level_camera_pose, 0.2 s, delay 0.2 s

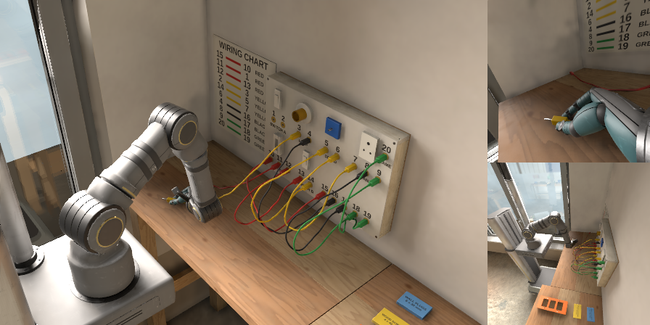R -204 983 1226, -75 59 30, 36 0 93, 2, tips 14 29 105, 14 50 107, 6 36 62. Base. Camera 993, 0 57 82, 100 0 0
R449746556425559530536500593002t500500500i500500500m500500500 B500500500

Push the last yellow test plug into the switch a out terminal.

R449744556425559530536500593000t501521490i504479490m500500495
